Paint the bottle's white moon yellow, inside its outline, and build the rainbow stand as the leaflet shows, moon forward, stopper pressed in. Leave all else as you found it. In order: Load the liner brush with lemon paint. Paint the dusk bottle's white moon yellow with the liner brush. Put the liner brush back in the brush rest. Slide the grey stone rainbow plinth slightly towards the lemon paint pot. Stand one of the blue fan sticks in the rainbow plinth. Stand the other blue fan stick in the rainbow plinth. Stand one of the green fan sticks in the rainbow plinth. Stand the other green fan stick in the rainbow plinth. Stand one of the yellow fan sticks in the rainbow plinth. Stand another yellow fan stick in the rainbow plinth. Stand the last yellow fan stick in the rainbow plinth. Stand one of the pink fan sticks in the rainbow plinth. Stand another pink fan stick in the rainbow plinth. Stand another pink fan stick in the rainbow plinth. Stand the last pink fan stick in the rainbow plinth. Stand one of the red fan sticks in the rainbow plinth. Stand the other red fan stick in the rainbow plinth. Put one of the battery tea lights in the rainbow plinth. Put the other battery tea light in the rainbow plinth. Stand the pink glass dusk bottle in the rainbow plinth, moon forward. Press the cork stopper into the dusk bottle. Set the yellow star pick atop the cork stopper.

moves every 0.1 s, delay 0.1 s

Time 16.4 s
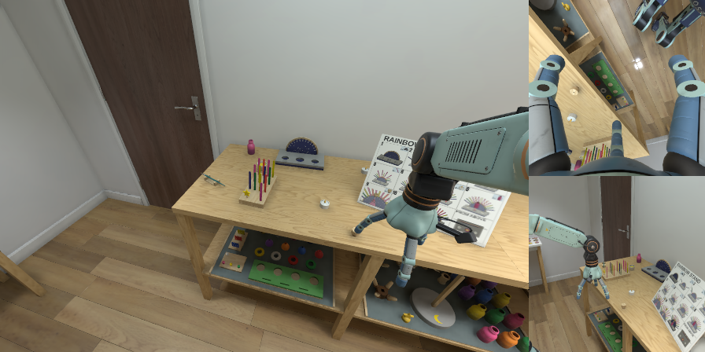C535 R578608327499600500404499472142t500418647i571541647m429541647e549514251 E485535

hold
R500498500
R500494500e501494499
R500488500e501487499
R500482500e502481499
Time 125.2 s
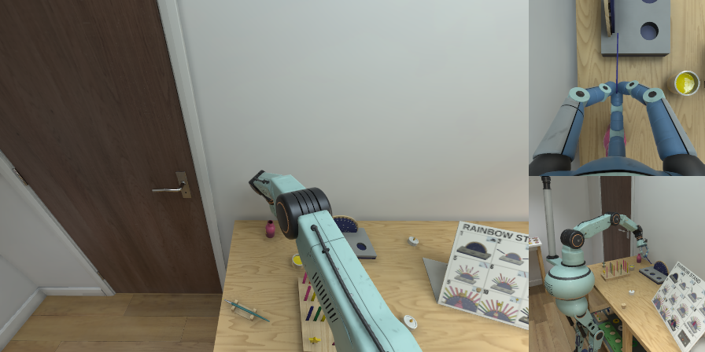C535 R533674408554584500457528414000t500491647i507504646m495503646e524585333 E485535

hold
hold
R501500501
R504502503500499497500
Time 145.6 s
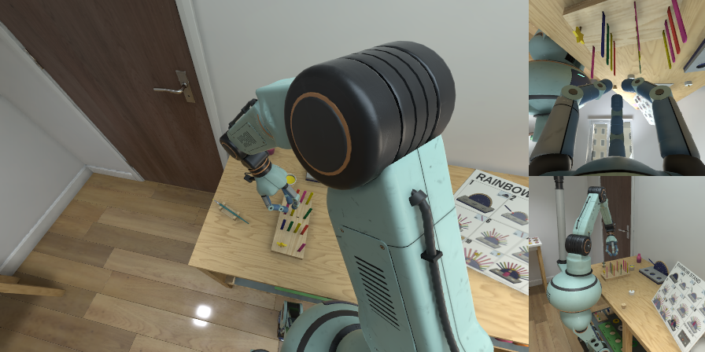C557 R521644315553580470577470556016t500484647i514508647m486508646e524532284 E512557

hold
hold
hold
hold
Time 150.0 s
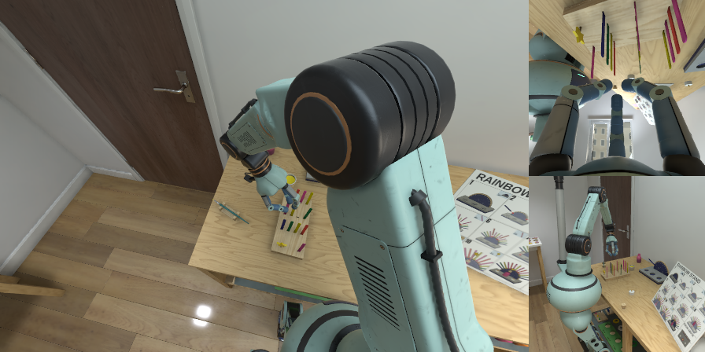C557 R521644315553580470577470556016t500484647i514508647m486508646e524532284 E512557

hold
hold
hold
hold
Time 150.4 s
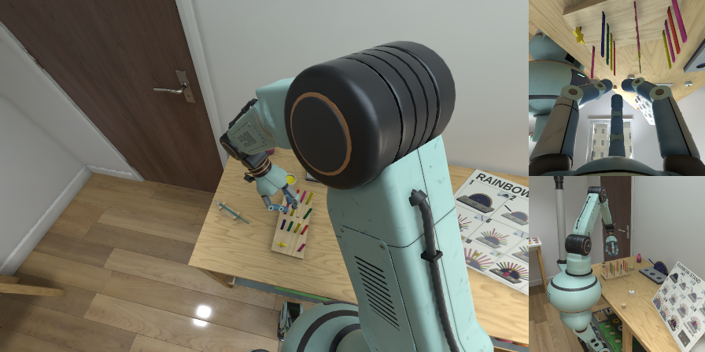C557 R521644315553580470577470556016t500484647i514508647m486508646e524532284 E512557

hold
hold
hold
hold
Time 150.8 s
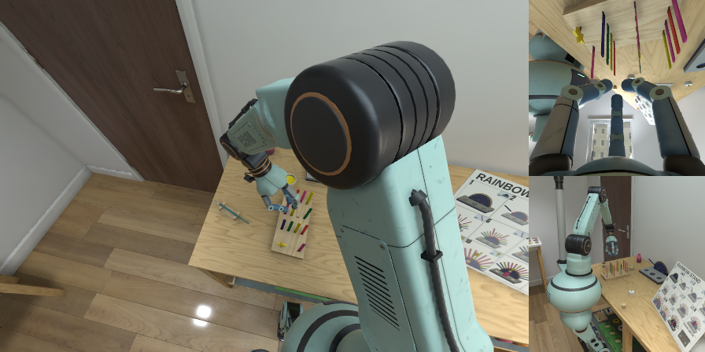C557 R521644315553580470577470556016t500484647i514508647m486508646e524532284 E512557

hold
hold
hold
hold
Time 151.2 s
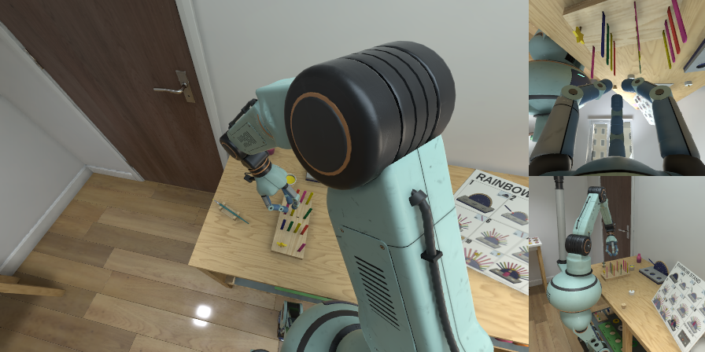C557 R521644315553580470577470556016t500484647i514508647m486508646e524532284 E512557

hold
hold
hold
hold
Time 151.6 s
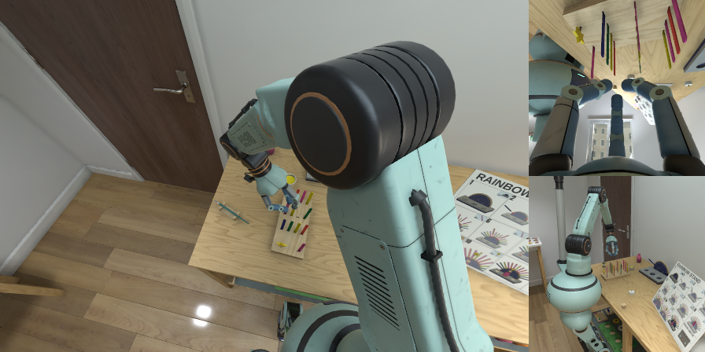C557 R521644315553580470577470556016t500484647i514508647m486508646e524532284 E512557

hold
hold
hold
hold
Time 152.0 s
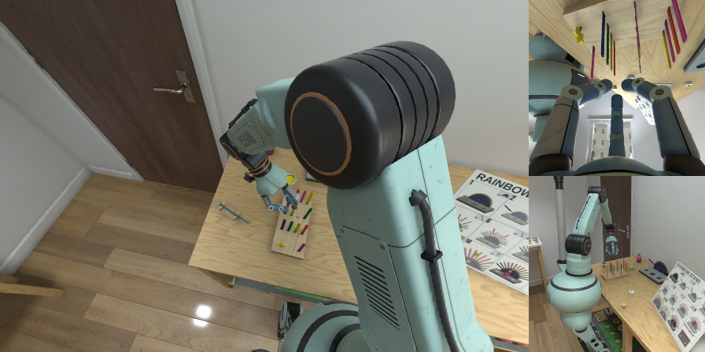C557 R521644315553580470577470556016t500484647i514508647m486508646e524532284 E512557

hold
hold
hold
hold
